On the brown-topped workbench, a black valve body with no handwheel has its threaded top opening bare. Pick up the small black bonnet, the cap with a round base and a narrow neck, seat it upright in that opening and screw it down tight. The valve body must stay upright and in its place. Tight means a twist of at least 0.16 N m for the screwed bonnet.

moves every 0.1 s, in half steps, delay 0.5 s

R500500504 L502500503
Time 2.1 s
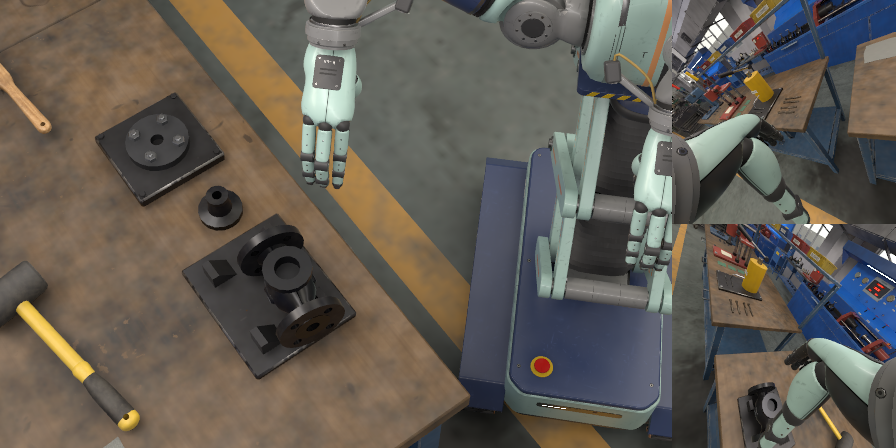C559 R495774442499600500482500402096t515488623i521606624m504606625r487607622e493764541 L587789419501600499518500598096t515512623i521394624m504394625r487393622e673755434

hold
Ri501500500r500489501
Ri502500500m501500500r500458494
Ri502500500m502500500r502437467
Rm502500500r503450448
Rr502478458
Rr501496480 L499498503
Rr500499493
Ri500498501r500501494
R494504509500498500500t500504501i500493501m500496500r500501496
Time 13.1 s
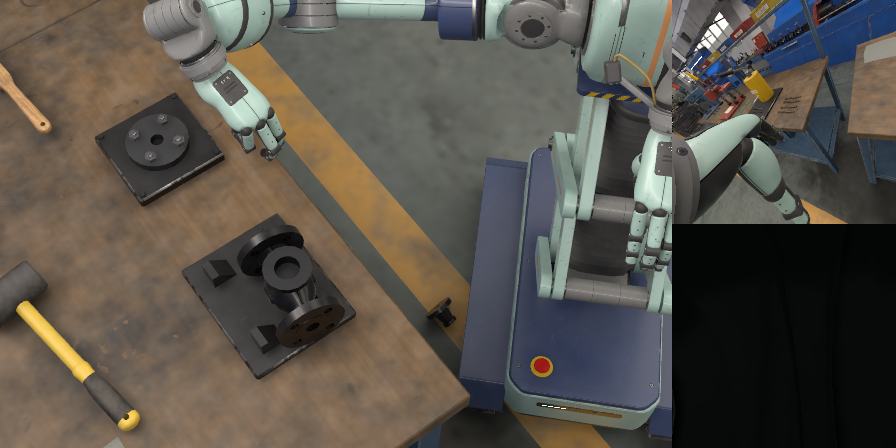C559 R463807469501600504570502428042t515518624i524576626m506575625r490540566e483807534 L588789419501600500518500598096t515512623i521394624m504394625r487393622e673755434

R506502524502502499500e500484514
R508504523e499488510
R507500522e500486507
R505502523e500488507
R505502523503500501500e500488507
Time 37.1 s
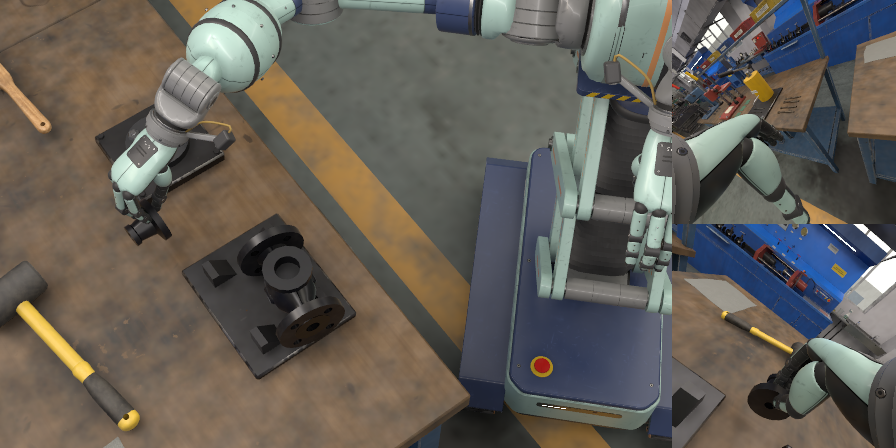C559 R421831453491599494422489438006t515532624i525553625m507553626r490544556e484810543 L587789418501600500518500598096t515512623i521394624m504394625r487393622e673755434

R496512500496504505500t505531486
R494520499494504506500
R494526499494504506500
R496528500496504505500
R498522501495504503500e496502483
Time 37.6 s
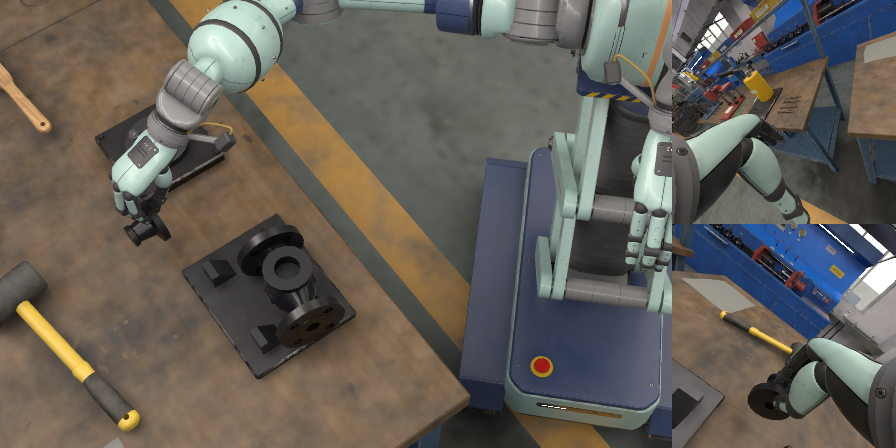C559 R420832453489599493422487439006t515532624i525553625m507553626r490544556e484810544 L587789418501600500518500598096t515512623i521394624m504394625r487393622e673755434

R501514502495504503500
R510504508492502510500
R519500514491500515500
R524496518488500518500
R525496517488500518500
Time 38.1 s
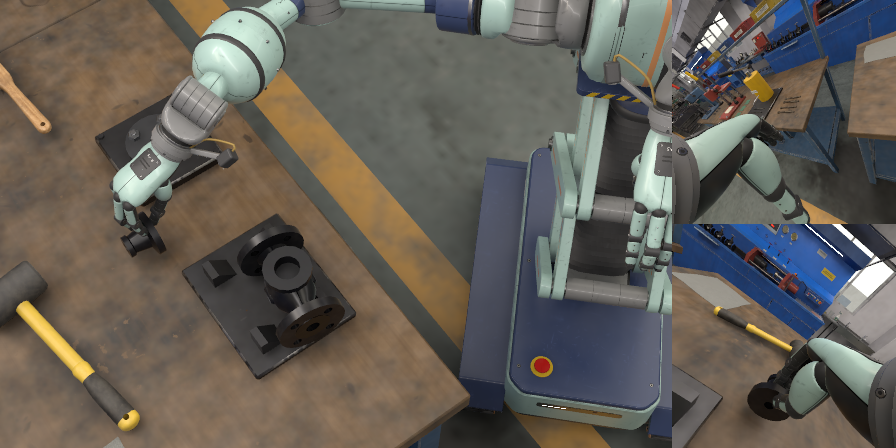C559 R418840452484598490420481443006t516532624i525553625m507553626r490544556e485812546 L587789419501600500518500598096t515512623i521394624m504394625r487393622e673755434

R525502517488500518500
R526504519487498520500
R526508519485498521500
R526510519485500521500
R524514518486500519500
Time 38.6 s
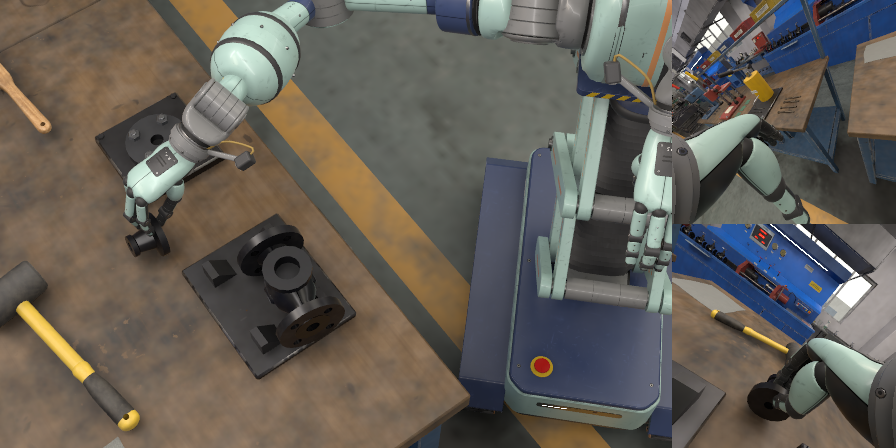C559 R421842454473595482422468446006t516532624i525553625m507553626r490544556e488821551 L587789419501600500518500598096t515512623i521394624m504394625r487393622e673755434

R521518517486500519500
R520522516488500518500e522538508
R517522515489500516500e520538501
R509518511494500509500e509524492
Re495506484
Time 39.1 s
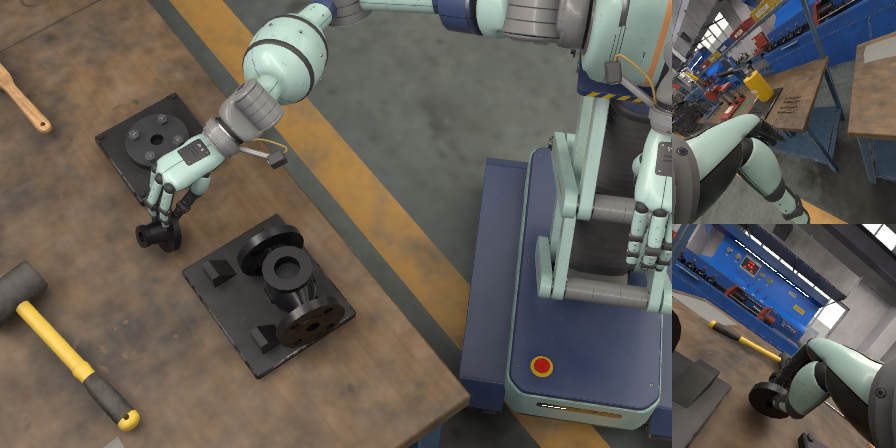C559 R426843458456585470431447451006t516532624i525553625m507552626r490544556e495832561 L588789419501600500518500598096t515512623i521394624m504394625r487393622e673755434

R498510504
hold
R496512505t503524491i497491496m498488493
R497514507504502495500t501509498i499497499m499496498
R501516509505502492500t501500500i500501500m500501500
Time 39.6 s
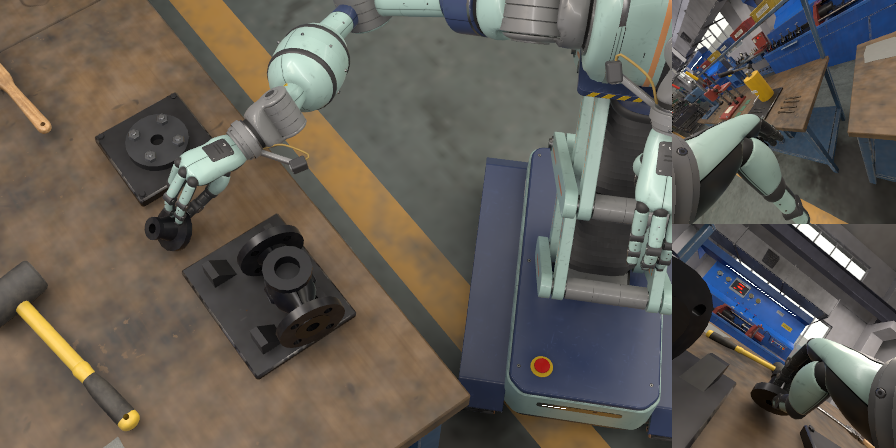C559 R430845460445574461440433457006t515531624i525553625m507552626r490544556e503844567 L588789419501600500518500598096t515512623i521394624m504394625r487393622e673755434

R502518511506502491500t500500499
R503518512508502490500t500501499i500502500m500501500
R508512512507502488500t500501499i500502500m500501500
R510508512509502487500t500500499i500504500m500503500
R514502515509500485500t500498499i501510500m500509499r500499503
